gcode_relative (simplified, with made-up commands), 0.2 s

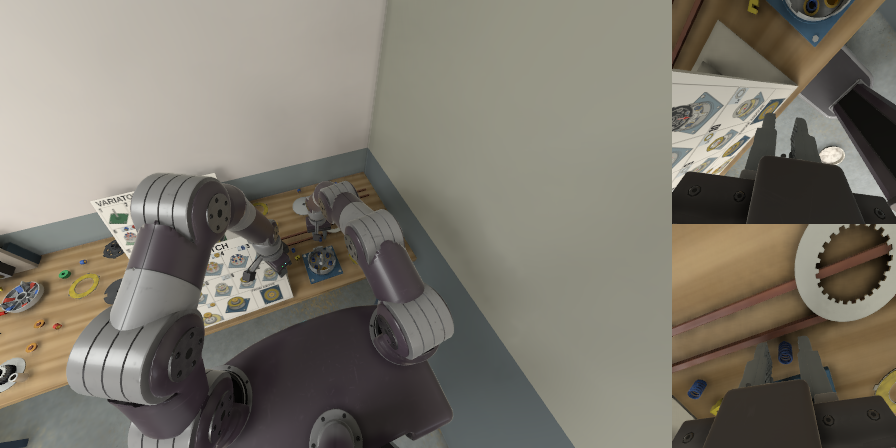R 548 -146 878, 0 0 -100, -17 -98 0, 30. L 368 36 1046, 0 0 -100, -88 -48 0, 19. Base. Camera 11 -25 1755, 54 -19 -82, -34 -94 0

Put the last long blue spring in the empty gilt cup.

T1 G91 G1 X0.1 Y0.0 Z0.0 A0.5 B-0.1 C0.0 S6.1
